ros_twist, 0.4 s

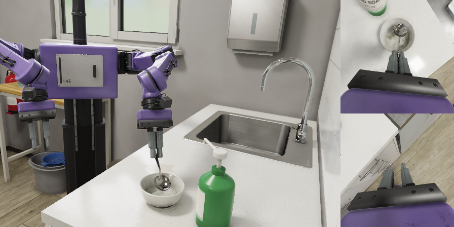R 638 -93 1018, 44 12 -89, 23 -97 -1, 23. L 748 221 1017, 43 0 -90, -1 -100 0, 8. Camera 1435 57 1348, -92 27 -29, 26 96 5

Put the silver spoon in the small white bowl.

right_twist: {linear: {x: 0.000, y: 0.000, z: 0.000}, angular: {x: 0.00, y: 0.00, z: 0.00}}
right_gripper: {position: 0.023}
left_twist: {linear: {x: 0.000, y: 0.003, z: -0.061}, angular: {x: 0.00, y: 0.01, z: 0.00}}
left_gripper: {position: 0.000}
